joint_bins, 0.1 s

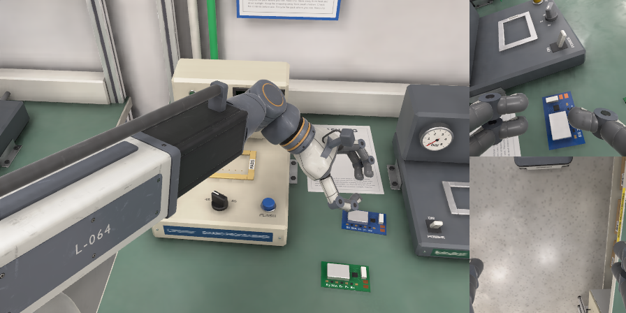R joints -18 114 240 0 -114 -72, 623 18 422, 0 0 -100, 0 100 0, 126, tips 0 -75 146, 12 74 147, -12 74 147. L joints 63 74 144 53 -63 -17, 480 639 80, 76 -7 -65, -28 -93 -23, 34, tips 0 27 129, 12 -25 130, -12 -25 130. Torso joints 684. Camera 331 47 696, -9 73 -68, 99 11 -3

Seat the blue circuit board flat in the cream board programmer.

128 128 128 128 128 128 255 128 128 128 128 128 128 128 128 128 128 126 130 129 128 128 69 128 128 128 128 128 128 128 128 128 128
